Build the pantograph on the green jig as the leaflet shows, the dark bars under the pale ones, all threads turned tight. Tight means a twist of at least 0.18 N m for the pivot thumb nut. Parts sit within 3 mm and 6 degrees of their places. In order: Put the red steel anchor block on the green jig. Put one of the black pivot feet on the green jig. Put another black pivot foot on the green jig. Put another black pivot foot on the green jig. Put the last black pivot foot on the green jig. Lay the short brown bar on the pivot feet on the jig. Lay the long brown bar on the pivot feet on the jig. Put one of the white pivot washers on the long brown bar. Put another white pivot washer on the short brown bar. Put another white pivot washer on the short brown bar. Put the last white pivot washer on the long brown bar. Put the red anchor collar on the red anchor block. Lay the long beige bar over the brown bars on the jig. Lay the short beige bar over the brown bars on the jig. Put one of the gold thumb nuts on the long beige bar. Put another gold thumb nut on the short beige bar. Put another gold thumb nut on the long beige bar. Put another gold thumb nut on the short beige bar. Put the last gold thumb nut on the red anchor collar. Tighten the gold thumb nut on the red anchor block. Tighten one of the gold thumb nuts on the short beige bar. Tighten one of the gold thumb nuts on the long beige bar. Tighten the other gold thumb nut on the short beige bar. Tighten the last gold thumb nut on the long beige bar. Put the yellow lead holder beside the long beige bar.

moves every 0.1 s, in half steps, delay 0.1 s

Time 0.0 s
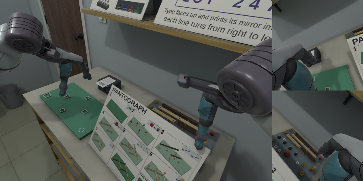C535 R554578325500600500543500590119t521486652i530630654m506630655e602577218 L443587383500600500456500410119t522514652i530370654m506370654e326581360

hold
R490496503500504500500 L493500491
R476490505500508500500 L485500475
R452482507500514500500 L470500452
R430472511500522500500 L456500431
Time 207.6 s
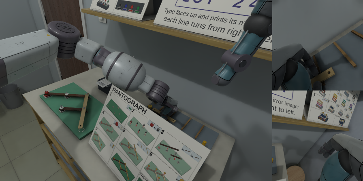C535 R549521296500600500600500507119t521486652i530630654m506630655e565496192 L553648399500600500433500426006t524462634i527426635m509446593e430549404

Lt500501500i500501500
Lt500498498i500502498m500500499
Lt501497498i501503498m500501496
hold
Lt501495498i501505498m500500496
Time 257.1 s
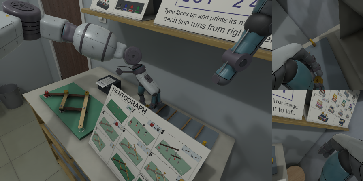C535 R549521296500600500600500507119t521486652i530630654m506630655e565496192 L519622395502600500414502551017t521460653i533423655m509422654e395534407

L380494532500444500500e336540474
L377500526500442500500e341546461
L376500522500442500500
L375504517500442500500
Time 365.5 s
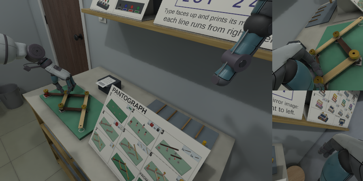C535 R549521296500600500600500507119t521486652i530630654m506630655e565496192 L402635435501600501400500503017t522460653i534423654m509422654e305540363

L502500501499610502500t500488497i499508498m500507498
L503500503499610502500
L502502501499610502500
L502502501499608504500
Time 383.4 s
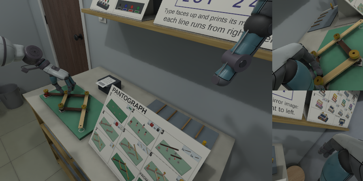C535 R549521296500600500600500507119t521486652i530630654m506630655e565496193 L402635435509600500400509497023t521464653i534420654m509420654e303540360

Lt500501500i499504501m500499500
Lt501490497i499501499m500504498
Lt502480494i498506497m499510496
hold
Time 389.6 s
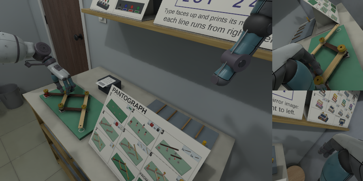C535 R549521296500600500600500507119t521486652i530630654m506630655e565496192 L402636435507600497404508526028t526467653i534417655m508419653e308544367

L499496496503452495500
Lm500501500
hold
Li500501500
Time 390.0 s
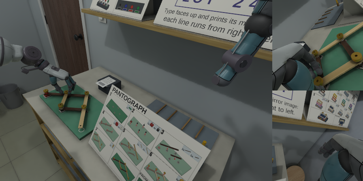C535 R549521296500600500600500507119t521486652i530630654m506630655e565496192 L402635435509600501401509488030t522467653i534417655m509417654e302538359

hold
Lt500498500i500502500
Lt500495500i500505500m500504501
Lt500494500i500506500m500508501
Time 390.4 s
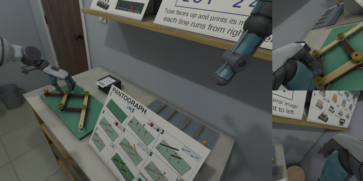C535 R549521296500600499600500507119t521486652i530630654m506630655e565496192 L402635435509600501401509488028t522466654i534418655m509417654e302539359

Lt499494500i500507500m500505500
Lt499498499i500506499
Lt500490497i499505498m500505497
Lt502480494i498508497m500510496
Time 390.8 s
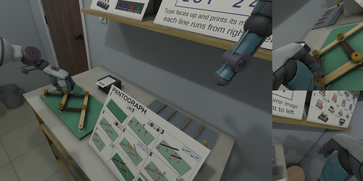C535 R549521296500600500600500507119t521486652i530630654m506630655e565496192 L402635435509600501401509488018t522462654i534424655m509422655e302539359

Lt502478493i498509497m500510496
L500500500500502500500t502478493i498510497m499510496
L500500502500528500500t502480493
L501500504500562500500
L501502506500584500500t501478492i498512496m500511495
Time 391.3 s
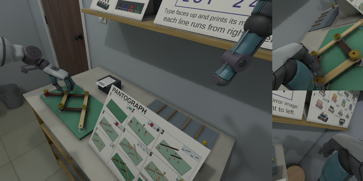C535 R549521296500600500600500507119t521486652i530630654m506630655e565496192 L402635435509600501400509501015t523459653i534424655m508423654e302540360

L503502505498592500500t500476491i498514495m500512495
L505502503499592502500t498473490i498516494
L505500503499592502500t495474490
L504500501499592502500t492474490i497516494
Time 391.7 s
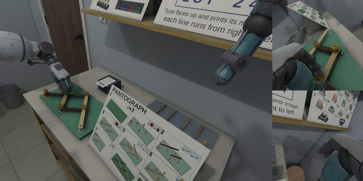C535 R549521296500600499600500507119t521486652i530630654m506630655e565496192 L402636436509600496420509560011t531457652i534424655m508427653e314546373

L504500501499590502500t489476490
L504500499499564504500
L502500500499530504500t486477491m501505497
L500500498500510502500t484478491m501504498
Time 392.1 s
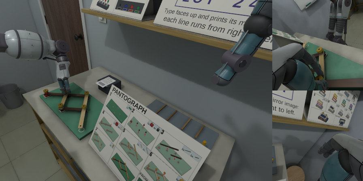C535 R549521296500600499600500507119t521486652i530630654m506630655e565496192 L403636436505600492459509591010t534456652i534423655m507429652e328549385

L500500498t483479491
hold
Lt485482493i498514495m501503498
Lt493492498i499506498m500501499
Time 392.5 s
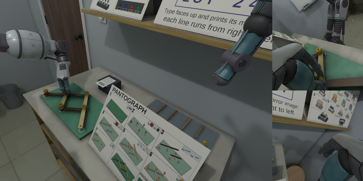C535 R549521296500600500600500507119t521486652i530630654m506630655e565496192 L403636436504600492460509591010t533457652i534423655m507429652e329549386

Lt501500500i500499500m500499500
Lt500501500
hold
Lt498501500i500499500m500498501
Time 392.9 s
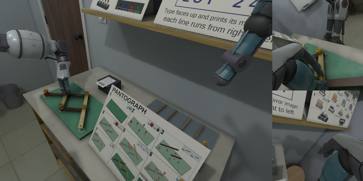C535 R549521296500600499600500507119t521486652i530630654m506630655e565496192 L403636436504600492461509592013t536458652i534421655m507429652e329549386

Lt498502500i500498500m500496501
Lt495507500i499494499m500490501
Lt490510501m501486502
Lt489508501i500497500m502489501
L500498500t492503501m502496501
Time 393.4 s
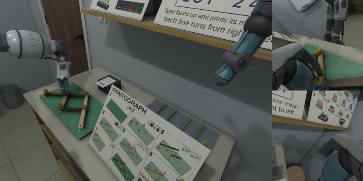C535 R549521296500600500600500507119t521486652i530630654m506630655e565496192 L403636436504600492461509592027t530465652i533416654m507419654e329549386

L500486500i500501500m501501500
L500470500
L502462500500492500500m500501500e483500490
L504464499500480500500t499500500e478502485
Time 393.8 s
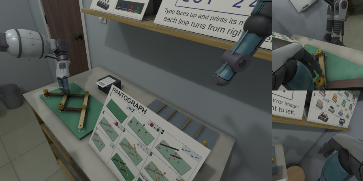C535 R549521296500600499600500507119t521486652i530630654m506630655e565496192 L403633436504600492462509592032t522468653i534416654m509416654e328549386

L506470501500464502500e470500478
L510474500500450500500
L512480499502442500500
L514484499502438500500
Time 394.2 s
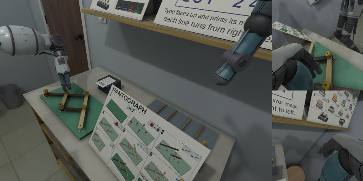C535 R549521296500600500600500507119t521486652i530630654m506630655e565496192 L405626436505600493441508581032t521468653i533416654m509416654e322548381

L518486498502436500500
L518490498502434500500
L516492498502434500500e451494450
L516492498502434500500
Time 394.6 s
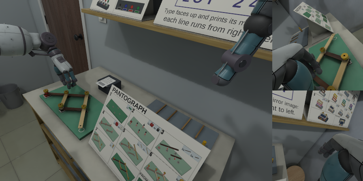C535 R549521296500600500600500507119t521486652i530630654m506630655e565496192 L407624436505600496415506552032t521468653i533416654m509416654e313546372

L520494497501434498500
L519498496502436500500
L522498497502436500500
L522502497502436500500
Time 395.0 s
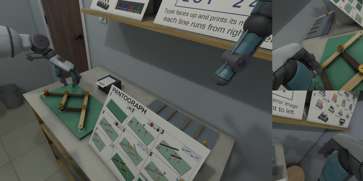C535 R549521296500600499600500507119t521486652i530630654m506630655e565496192 L412622435505600499400505503032t521468653i533416654m509416654e305543364

L522502499502440500500e492456483
L520502497502446500500e500456492
L520502497502450500500e508456500
L518504498500454500500e512464506
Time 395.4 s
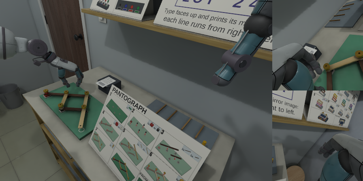C535 R549521296500600499600500507119t521486652i530630654m506630655e565496192 L416623435504600501408504461032t521468653i533416654m509416654e304534361

L518504498500456502500e505490505
L518506498500456502500e501520506
L520506499502452501500e502532510
L522508499502446501500
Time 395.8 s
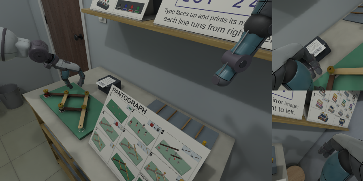C535 R549521296500600499600500507119t521486652i530630654m506630655e565496192 L420623434503600501425503434032t521468653i533416654m509416654e305531362

L525508500500442502500
L527508500500438502500
L529510500500436502500
L528510498500436502500
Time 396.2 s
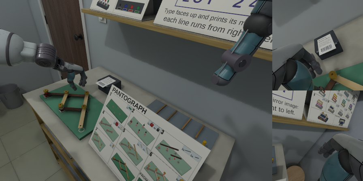C535 R549521296500600500600500507119t521486652i530630654m506630655e565496192 L424625434502600501457502410032t521468653i533416654m509416654e309537367

L528512498500436502500
L528512498499434502500
L528514498499436502500
L526514496499442504500
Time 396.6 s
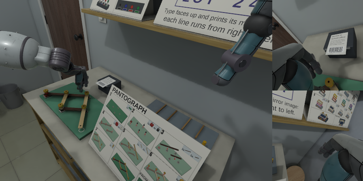C535 R549521296500600499600500507119t521486652i530630654m506630655e565496192 L430627434502600501502501400032t521468653i533416654m509416654e320543379

L520510497499454504500
L514506497499468502500
L506504499499482502500
hold
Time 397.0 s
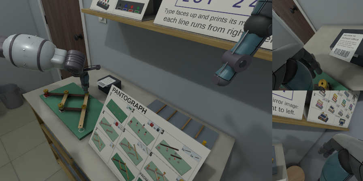C535 R549521296500600499600500507119t521486652i530630654m506630655e565496192 L434629433502600500535499406032t521468653i533416654m509416654e331548388

hold
hold
hold
hold
L500516500500512500500t500498500i500502500m500502500
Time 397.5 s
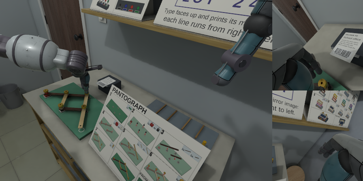C535 R549521296500600500600500507119t521486652i530630654m506630655e565496192 L434629433501600500538500407032t521468653i533416654m509416654e333548389

L498530500500520500500t500496499i500501500m500501500
L496532501500516500500t500498500
L498522500t500498500m500501500
L500512500t500495499i500502499m500503499
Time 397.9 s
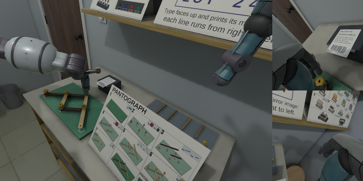C535 R549521296500600500600500507119t521486652i530630654m506630655e565496192 L434634433500600500529500404028t522466653i533417654m509417654e332548388

Lt500501500i500501500m500501500
hold
hold
L500500500500502500500t500499500m500501500
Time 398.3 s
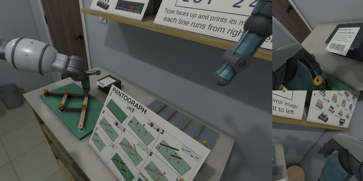C535 R549521296500600500600500507119t521486652i530630654m506630655e565496192 L434635433500600500529500404026t521465653i533418654m509419654e332548388

Lt500496500i500504500m500504500
hold
Lt500496500i500504500m500504500
Lt500499500m500500501
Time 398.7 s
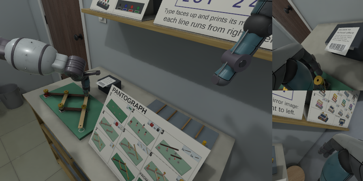C535 R549521296500600500600500507119t521486652i530630654m506630655e565496192 L434635433500600500528500404021t522463653i533421654m509422654e331548388

Lt500496499m500501500
Lt501491497i499504499m500504498
Lt501487496i499506498m499506497
L500500500500506500500
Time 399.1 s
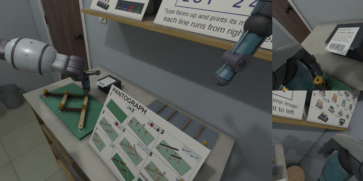C535 R549521296500600500600500507119t521486652i530630654m506630655e565496192 L434635433500600500528500404018t522460653i533422655m509423654e331548388

L500498500500542500500t501488497i499507498m500506498
L498498500500580500500m500506498
L496498499500598498500e429466442
L496500499500600498500
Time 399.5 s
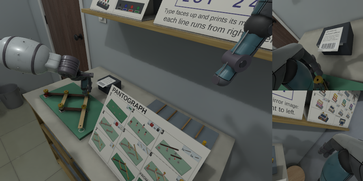C535 R549521296500600500600500507119t521486652i530630654m506630655e565496192 L434635433499600499491499400016t522460653i533422654m509424654e326545384

L497500503499588496500
L499500502499574496500
L499500502499564496500e483484481
L498500500500560498500
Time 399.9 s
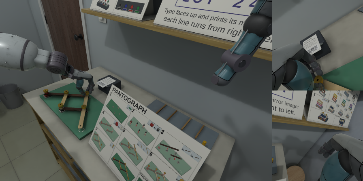C535 R549521296500600500600500507119t521486652i530630654m506630655e565496192 L434635433499600500437499422016t522460653i533422654m509424654e317539376

L498500500500554498500
L499500502500550498500e507476504
L500500502498548499500t499489497
L500500502498548499500
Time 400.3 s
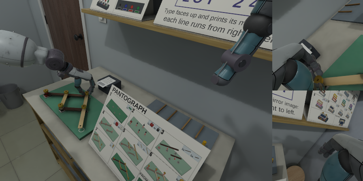C535 R549521296500600500600500507119t521486652i530630654m506630655e565496192 L433635434500600500413500451016t522460653i533422654m509424654e316536375

L500500500500550498500
L500500500500552500500
L500500502498552500500
L500500502498554500500
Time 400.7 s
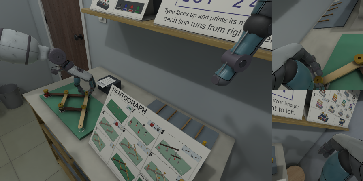C535 R549521296500600500600500507119t521486652i530630654m506630655e565496192 L433635434500600501401500484016t522460653i533422654m509424654e318537377

L500500502500564500500
L500500500500576500500
L500500500498588500500
L500500502499598502500
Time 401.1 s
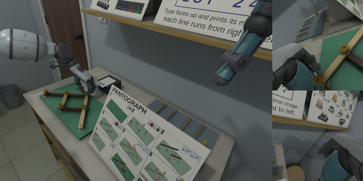C535 R549521296500600500600500507119t521486652i530630654m506630655e565496192 L433635434501600501405501532016t522460653i533422654m509424654e323543382

L502500501499604502500
L502500501499606502500
L502502500501608504500
L502500500501608504500
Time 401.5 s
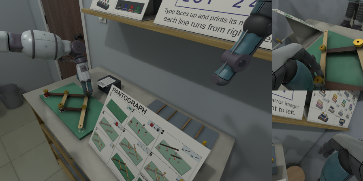C535 R549521296500600499600500507119t521486652i530630654m506630655e565496192 L434635435503600500451501587016t521460653i533423654m509424654e338550392

L502500500501592506500
L502500500499552506500
L500500500501518506500
hold
